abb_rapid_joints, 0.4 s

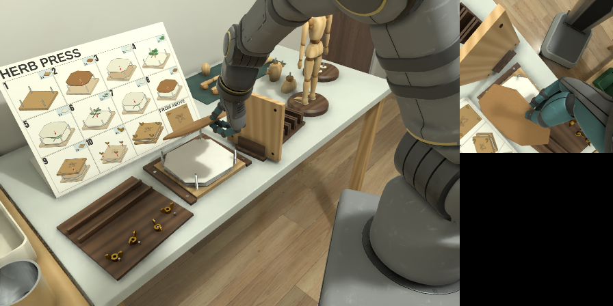R joints -36 27 -67 122 47 34 141, 448 -192 165, 77 -33 -55, -51 20 -84, 0, tips 13 33 104, 18 44 105, 4 44 105. Torso joints 579. Base. Camera 186 409 586, 29 -74 -61, -94 -34 -2
MoveAbsJ [-35.8,26.7,-67.2,122.3,46.5,34.1,141.3], vmax, fine, tool0;
g_MoveTo 0.0;
Set_thumb [13.2,32.7,104.0];
Set_index [17.6,44.5,104.9];
Set_middle [3.7,44.0,105.1];
Set_torso [578.9];
Set_base [0.0,0.0,0.0];

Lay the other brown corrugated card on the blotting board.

MoveAbsJ [-35.7,26.3,-65.9,123.6,48.8,32.0,141.5], vmax, fine, tool0;
Set_thumb [14.7,47.4,98.2];
Set_index [17.1,36.0,100.6];
Set_middle [3.4,38.7,102.1];
